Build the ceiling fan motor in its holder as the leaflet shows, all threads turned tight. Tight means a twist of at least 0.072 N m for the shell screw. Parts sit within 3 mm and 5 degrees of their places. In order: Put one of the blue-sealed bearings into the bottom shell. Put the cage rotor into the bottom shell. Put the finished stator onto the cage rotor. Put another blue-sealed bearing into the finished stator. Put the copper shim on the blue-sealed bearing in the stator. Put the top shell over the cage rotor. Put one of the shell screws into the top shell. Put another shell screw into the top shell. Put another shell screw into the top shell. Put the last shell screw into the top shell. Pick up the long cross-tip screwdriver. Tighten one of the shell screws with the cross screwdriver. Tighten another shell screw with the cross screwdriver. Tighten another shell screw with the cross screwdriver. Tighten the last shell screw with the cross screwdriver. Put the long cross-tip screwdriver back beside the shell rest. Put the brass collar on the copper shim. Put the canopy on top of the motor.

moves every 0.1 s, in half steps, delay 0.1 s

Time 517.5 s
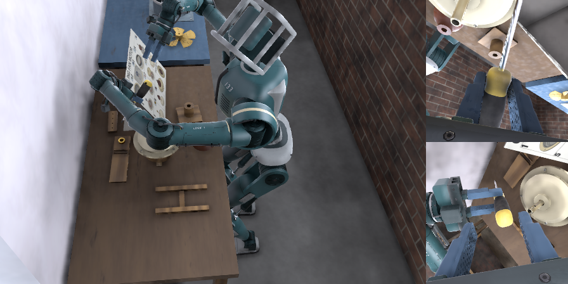C550 R443746565461571442541570558049e494739658 L433774539545578542433499574026e463742466

L506538447493540510500
L502528460496530509500
L500526466497526508500
L502530460499532509500
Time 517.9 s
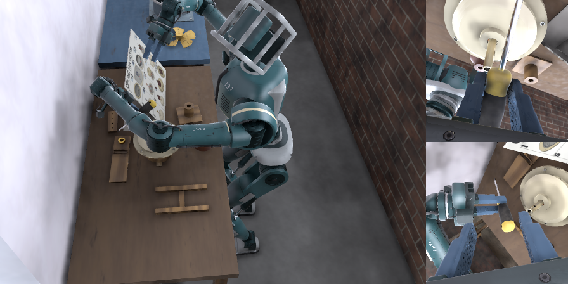C550 R443746565461571442541570558049e494739658 L434784525550585519465500594026e463744465

L504540446498542513500e506498475
L503548434498550516500e510486465
L501554427500556517500e513492458
L502556425502560518500e516502450
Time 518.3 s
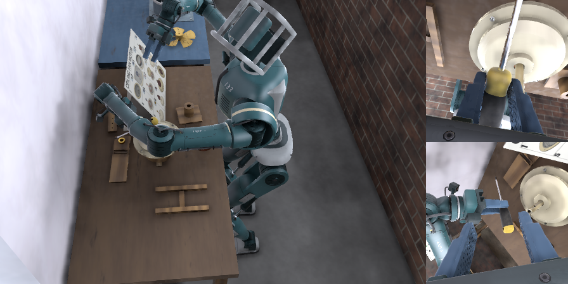C550 R443746565461571442541570558049e494739658 L435792516546589505490500600026e465743460

L502556425504562518500
L499554426507560517500
L499556428509560519500
L500556431510560517500
